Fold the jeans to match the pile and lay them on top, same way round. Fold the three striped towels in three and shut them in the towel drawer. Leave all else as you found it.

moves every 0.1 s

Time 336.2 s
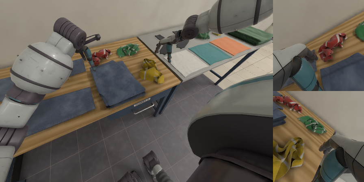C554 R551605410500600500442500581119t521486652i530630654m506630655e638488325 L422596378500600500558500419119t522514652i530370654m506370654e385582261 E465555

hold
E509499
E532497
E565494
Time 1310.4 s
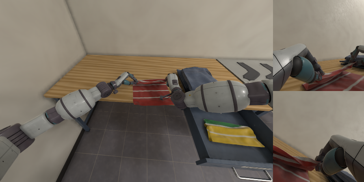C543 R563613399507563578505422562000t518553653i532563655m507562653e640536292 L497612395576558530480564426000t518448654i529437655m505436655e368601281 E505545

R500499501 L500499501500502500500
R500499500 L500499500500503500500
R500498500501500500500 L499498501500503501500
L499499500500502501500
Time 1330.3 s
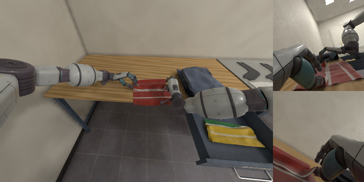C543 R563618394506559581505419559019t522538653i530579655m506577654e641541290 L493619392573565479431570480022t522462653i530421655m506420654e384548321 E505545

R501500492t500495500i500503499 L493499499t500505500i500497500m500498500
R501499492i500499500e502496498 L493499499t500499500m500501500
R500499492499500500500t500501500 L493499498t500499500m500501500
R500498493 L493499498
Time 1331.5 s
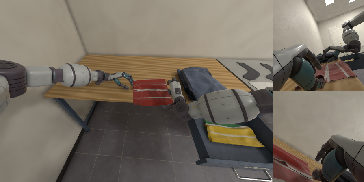C543 R564617384506560580505420560029t522533653i530582655m506582654e643536288 L484617390573565479431570480029t522467653i530417655m506418654e379547317 E505545

hold
hold
R500500500
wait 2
R500499499 L500499499
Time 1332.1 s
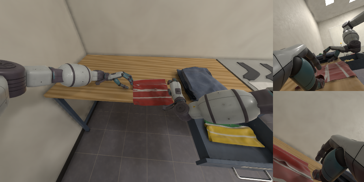C543 R564617383506560580505420560029t522533653i530582655m506582654e643535288 L484617390573565479431570480029t522467653i530417655m506418654e378547317 E505545

R500498498 L500497499
R500498496499500500500 L499496498500499500500
R499498495 L499495498501498500500
R499497495499500500500 L499494498501498500500
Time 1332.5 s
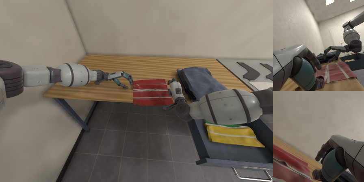C543 R564616382506561579505421561028t522533653i530582655m506582654e643535287 L484616390573565480432570479029t522467653i530417655m506418654e377546316 E505545

R500497495499500500500 L500494497500498500500
R500497495499500500500 L499495498500498500500e494494496
R500498495498500500500 L499495498501498500500e494494496
R500497495 L499494498501498500500e493495495
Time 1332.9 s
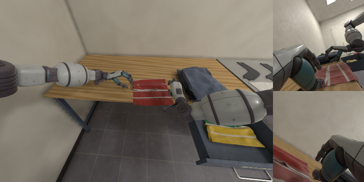C543 R564615380506562578505422562028t522533653i530582655m506582654e644534286 L483613389574566483432570478029t522467653i530417655m506418654e374544314 E505545

R500497495 L499494497500498500500e493496495
R499497496499500500500 L499495497500498500500e494497496
R499497496 L499495498501498500500
R499497495499500500500 L499495498501498499500
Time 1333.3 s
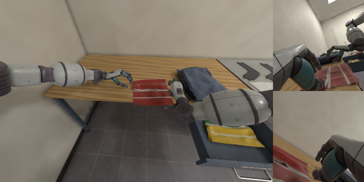C543 R563614378506563577505423563028t522533653i530582655m506582654e645533285 L483611388574566486433570476029t522467653i530417655m506418654e371542312 E505545

R500497495499500500500 L499494498
R500497495499500500500 L499495497500498500500
R500498495499500500500 L500494498
R500498495499500500500 L499494498501498500500
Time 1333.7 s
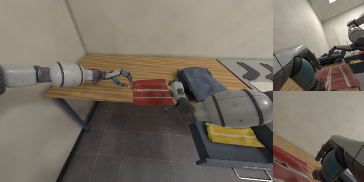C543 R563613376506564576505423564028t522533653i530582655m506582654e647532283 L483609387574566488434571475029t522467653i530417655m506418654e369541310 E505545

R500497495499500500500 L500494498501498500500
R499497495499500500500 L499495497501498500500
R499497496499500500500 L499494498501498500500
R499497496499500500500 L499495498500498500500
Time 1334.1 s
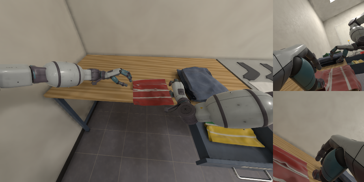C543 R563611373506565575505424565028t522533653i530582655m506582654e647531282 L482606386575566491434571474029t522467653i530417655m506418654e366540308 E505545

R500497495499500500500 L499494498500498500500
R500497495499500500500 L499495498501498500500
R500497495499500500500 L499495497501498500500
R500497495499500501500 L499495498500498500500
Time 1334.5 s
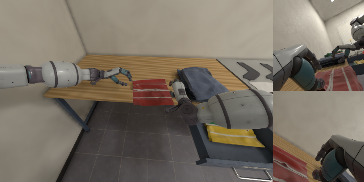C543 R563610372506566575505425566028t522533653i530582655m506582654e648530281 L482604386575566493435571473029t522467653i530417655m506418654e363539306 E505545

R500497495499500501500 L499494498500498500500
R500497495499500500500 L500494497
R499497495 L500495498501498500500
R499497495498500500500 L499495498501498500500
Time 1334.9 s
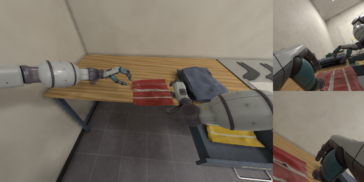C543 R563609369505567574505426567028t522533653i530582655m506582654e649529279 L482602385575566496436571471029t522467653i530417655m506418654e361539304 E505545

R500498496 L499494498501498500500
R500497495 L499494498501498500500
R500498495499500500500 L500494497
R500498496 L499495498500499499500
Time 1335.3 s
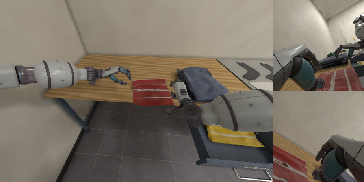C543 R563608367505569572505428569028t522533653i530582655m506582654e650528278 L482599384575566499437571470029t522467653i530417655m506418654e359538302 E505545

R500498498 L499497499500498499500
L499500500500499500500
hold
L501500500
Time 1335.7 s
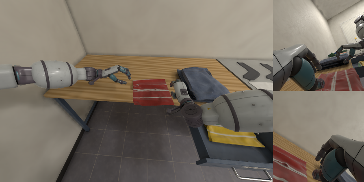C543 R563607367505569572505428569028t522533653i530582655m506582654e651528277 L481599384575566500437572469029t522467653i530417655m506418654e359538301 E505545

hold
hold
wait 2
L502501499
L505503499500499502500
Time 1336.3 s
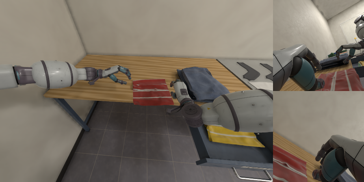C543 R563607367505569572505428569028t522533653i530582655m506582654e651528277 L482599383575566500437572469029t522467653i530417655m506418654e359538301 E505545

L509505498500499503500
L512506497501499504500
L515509496501499505500
L518510495501498506500e503504503
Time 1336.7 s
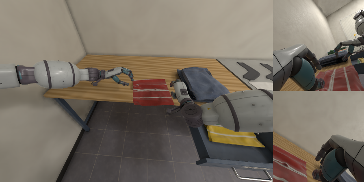C543 R563607367505569572505428569028t522533653i530582655m506582654e651528277 L486601383572569501434569469029t522467653i530417655m506418654e360537302 E505545

L521511493502497506500e503506503
L523511493503497507500e504505504
L525509493503497507500e505505505
L526510492504496508500e507507506
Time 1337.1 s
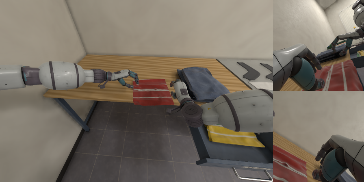C543 R563607366505569572505428569028t522533653i530582655m506582654e651528277 L496606380564577506429562468029t522467653i530417655m506418654e362539305 E505545

L527510491505495508500e506508505
L528507491506494507500
R500501499 L527507491507493506500
L525504491507492506500
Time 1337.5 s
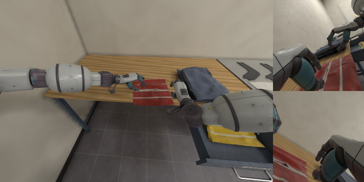C543 R563607366505569572505428569028t522533653i530582655m506582654e651528277 L507611377555582518425557467029t522467653i530417655m506418654e365543307 E505545

L524504490507491505500e507514505
L522503489507490504500e507517504
L519502489508489503500e507520503
L515501489507488502500e507521502
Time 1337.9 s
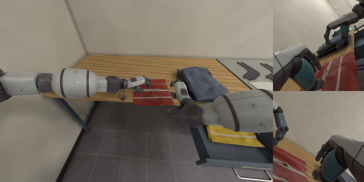C543 R563607366505569572505428569028t522533653i530582655m506582654e651528277 L516612373545583533426556462029t521467653i530417655m506418654e369549309 E505545

L512502488506487501500e506523501
L509500488506486500500e507524501
L506498487506486499500e507525500
L503495486506485498500e506525499
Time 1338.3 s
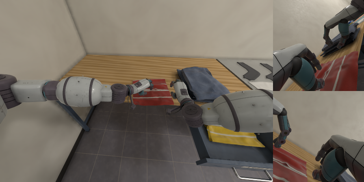C543 R563607366505569572505428569028t522533653i530582655m506582654e651528277 L520611369537580548435559452029t521467653i530417655m506418654e371558310 E505545

L500492485506485497500
L497491485505485497500
L493490485505484496500
L490490485504484496500
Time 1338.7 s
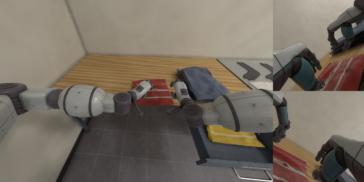C543 R563607366505569572505428569028t522533653i530582655m506582654e651528277 L519608364530575559447564445029t522467653i530417655m506418654e374568309 E505545

L488490484503485496500
L486491484503485496500
L485492484502485496500
L484494485501486496500e506522494
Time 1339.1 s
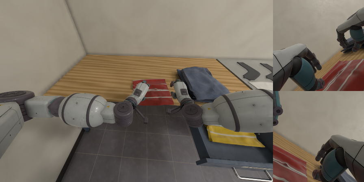C543 R563607366505569572505428569028t522533653i530582655m506582654e651528277 L512603357520571568467570437029t521467653i530417655m506418654e376576307 E505545

L483495486501487496500e504521492
L482496486501488496500e504519492
L483497487500489497500
L485498488500490498500
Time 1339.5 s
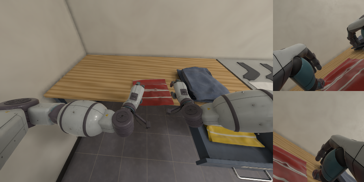C543 R563607366505569572505428569028t522533653i530582655m506582654e651528277 L505601352513569571481572433029t521467653i530417655m506418654e377584304 E505545

L487498489500491498500
L490499491499492498500
L492500493499494499500
L494500495500496499500
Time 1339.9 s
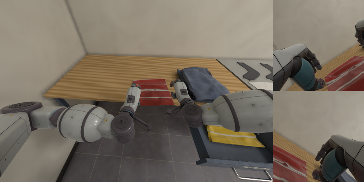C543 R563607366505569572505428569028t522533653i530582655m506582654e651528277 L499600347507570571493572431029t522467653i530417655m506418654e378588303 E505545

L496500498
hold
hold
L500501500
hold
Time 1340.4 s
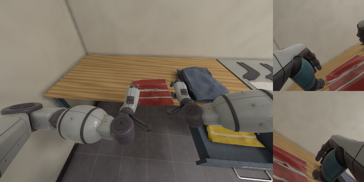C543 R563607366505569572505428569028t522533653i530582655m506582654e651528277 L498600346506569572494572431029t522467653i530417655m506418654e378589302 E505545

Rt500498500i500502500m500502500 Lt500502500i500498500m500498500
R500500499t500495500i500505500m500505500 Lt500505500i500495500m500495500
R499500497t500492500i500508500m500508500 L500501499t500508500i500492500m500491500
R499500495t500490500i500510500m500510500 L500503499t500510500i500490500m500490500
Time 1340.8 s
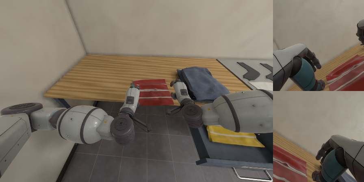C543 R563607366505569572505428569038t522529653i530587655m506587654e651528277 L498600346506569572494572431038t521471653i530413655m506413654e378589302 E505545

R499500494t500489500i500511500m500511500 L501504499501500500500t500511500i500489500m500489500
R499501494t500488500i500511500m500511500 L501503499t500512500i500489500m500489500
R499501494t500488500i500511500m500511500 L500503499501500500500t500512500i500489500m500489500
R499501494t500488500i500511500m500511500 L500504499t500512500i500489500m500489500
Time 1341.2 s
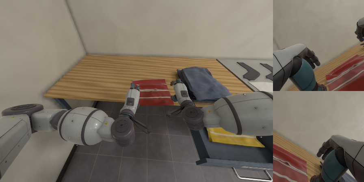C543 R562607363505569572505428569069t521513653i530603655m506602654e651528277 L498602346506568573494573432069t521487653i530397655m506397654e378590301 E505545

R499501494t500489500i500511500m500511500 L500504499501499500500t500511500i500489500m500489500
R499501494t500492500m500508500 L501504499t500508500
R499501494 L501504499501500500500
R498501494 L500504499
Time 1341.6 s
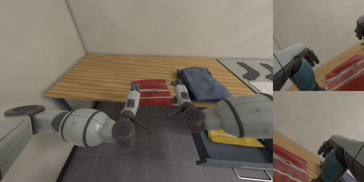C543 R562608360505569572505428569087t521504653i530611655m506612654e652529276 L498603346505567574495574433088t521496653i530388655m506388654e379591301 E505545

R498501494 L500504499501500500500
R499501494 L500504499
R500502495 L501504499501500500500
R499502495 L501503500
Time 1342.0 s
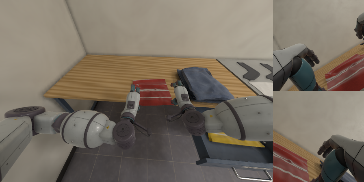C543 R561609358505569572505428569088t521504653i530612655m506612654e652530276 L499605345505566575495575434088t521496653i530388655m506388654e379593300 E505545

R499501495e498499502 L500503500501500500500
R499501495 L500504500
R498502495 L500504499501500500500
R499503495 L501504499
